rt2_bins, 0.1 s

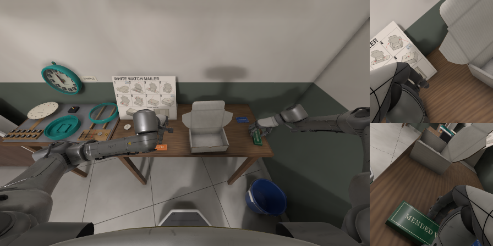R 608 -473 818, 0 0 -100, 20 98 0, 44, tips 14 21 134, 25 81 135, 7 81 135, -11 82 131. L 525 107 954, 0 0 -100, -99 12 0, 74, tips 9 10 133, 17 -112 134, 6 -47 80, -11 -43 72. Base. Head 0 49. Camera 134 -2 1478, 66 0 -75, 0 -100 0

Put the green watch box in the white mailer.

0 128 128 128 128 128 128 184 128 128 128 128 128 128 128 128 128 128 128 128 128 128 128 128 128 128 74 128 128 128 128 128 128 128 128 128 128 128 128 128 128 128 128 128
